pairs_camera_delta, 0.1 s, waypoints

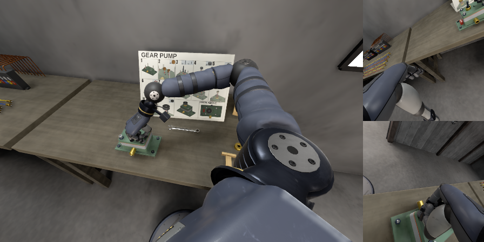R -169 85 541, 1 68 74, -83 42 -38, 0, tips 21 44 80, 19 40 121, 6 43 74, -10 40 66, -22 38 59. L -530 280 185, 0 67 75, 21 73 -65, 96, tips 15 12 123, 21 -106 124, 4 -106 125, -13 -107 122, -28 -104 102. Base. Head -42 48. Camera 1419, 0 -67 -74

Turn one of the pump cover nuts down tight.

R: position x=-17 y=-15 z=+11 rotation rx=+0.3 ry=+0.4 rz=+1.1 thumb thumb_x=+0 thumb_y=+0 thumb_z=+0 index index_x=-2 index_y=+9 index_z=+4 middle middle_x=+0 middle_y=+0 middle_z=+0 ring ring_x=+0 ring_y=+0 ring_z=+0 little little_x=+0 little_y=+0 little_z=+0 | L: position x=-2 y=+0 z=+2 rotation rx=+0.0 ry=+0.1 rz=-0.1 | base forward=+0 left=+0 turn_left=+0.0 | head pan=+0.8 tilt=+0.2
